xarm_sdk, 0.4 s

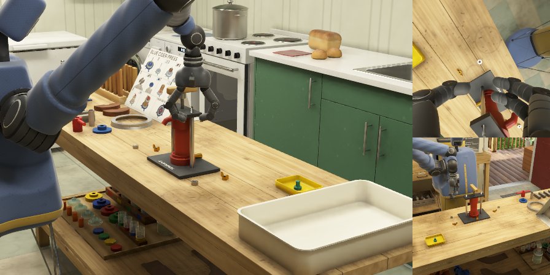R 584 -195 208, 0 0 -100, -84 54 0, 39, tips 0 -31 158, 15 30 160, -15 30 160. Camera -333 -1966 742, 46 84 -28, 88 -48 0
arm.set_servo_cartesian([584.2, -194.9, 207.8, 179.8, 0.0, -122.8])
arm.set_gripper_position(217)
arm.move_thumb(0.0, -31.3, 158.4)
arm.move_index(15.2, 30.0, 160.3)
arm.move_middle(-15.2, 30.3, 160.4)

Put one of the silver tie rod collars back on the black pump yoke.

arm.set_servo_cartesian([578.4, -217.6, 99.8, 179.9, -0.1, -96.6])
arm.set_gripper_position(218)
arm.move_thumb(0.0, -31.2, 158.4)
arm.move_index(15.2, 30.0, 160.2)
arm.move_middle(-15.2, 30.4, 160.3)
